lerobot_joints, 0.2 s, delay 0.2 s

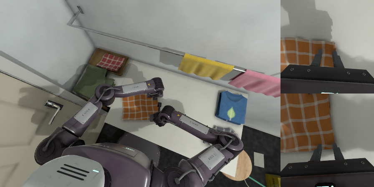R joints 59 51 -93 121 -63 -39 136, 357 -133 41, 20 10 -97, 24 -97 -5, 33. L joints 76 -13 -105 49 -73 -11 -13, 509 -82 40, 12 9 -99, 24 -97 -6, 31. Torso joints 786. Base. Camera 215 -129 988, 29 16 -94, 23 -97 -9
{"right_j1.pos": 58.8, "right_j2.pos": 50.5, "right_j3.pos": -92.6, "right_j4.pos": 120.7, "right_j5.pos": -63.1, "right_j6.pos": -38.5, "right_j7.pos": 136.0, "right_grip.pos": 30, "left_j1.pos": 76.1, "left_j2.pos": -13.4, "left_j3.pos": -105.5, "left_j4.pos": 48.8, "left_j5.pos": -73.3, "left_j6.pos": -11.2, "left_j7.pos": -12.7, "left_grip.pos": 28, "t1.pos": 785.9, "forward.pos": 0.0, "left.pos": 0.0, "turn_left.pos": 0.0}

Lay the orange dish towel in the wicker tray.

{"right_j1.pos": 61.2, "right_j2.pos": 50.5, "right_j3.pos": -91.1, "right_j4.pos": 123.9, "right_j5.pos": -68.3, "right_j6.pos": -37.5, "right_j7.pos": 141.0, "right_grip.pos": 38, "left_j1.pos": 80.9, "left_j2.pos": -12.0, "left_j3.pos": -107.0, "left_j4.pos": 53.3, "left_j5.pos": -74.3, "left_j6.pos": -5.7, "left_j7.pos": -9.6, "left_grip.pos": 35, "t1.pos": 784.9, "forward.pos": 0.0, "left.pos": 0.2, "turn_left.pos": 0.0}
